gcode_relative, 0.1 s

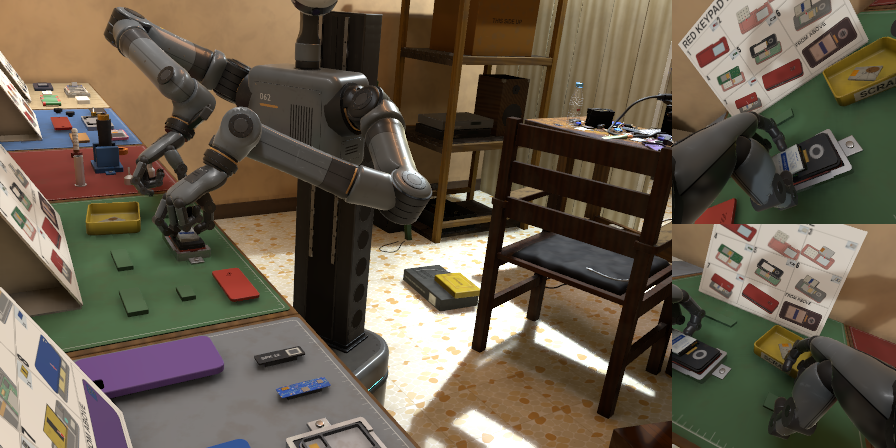R 502 -28 46, 11 32 -94, 88 -47 -6, 23, tips 17 20 107, 26 73 109, 6 44 75, -13 40 66. L 598 147 29, 1 0 -100, -96 29 -1, 16, tips 17 -23 108, 26 -67 109, 6 -45 65, -13 -42 58. Base. Camera 1321 948 450, -79 -52 -34, -56 82 6

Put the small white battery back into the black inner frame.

T1 G91 G1 X0.0 Y0.0 Z0.0 A0.0 B0.0 C0.0 S22.8
T2 G91 G1 X-0.1 Y-0.1 Z-2.4 A0.0 B0.0 C0.0 S1.2
